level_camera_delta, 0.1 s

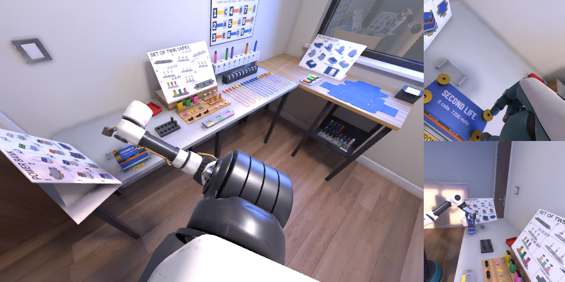R -314 519 468, 0 100 1, -70 0 72, 16, tips 15 25 125, 15 69 125, 6 44 74, -10 40 66, -21 39 60. Base. Head -69 47. Camera 647, 2 74 67, 100 -3 0

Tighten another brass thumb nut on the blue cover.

R504500496500482500499t500500500i500500500m500500500r500500500l500500500 B500500500
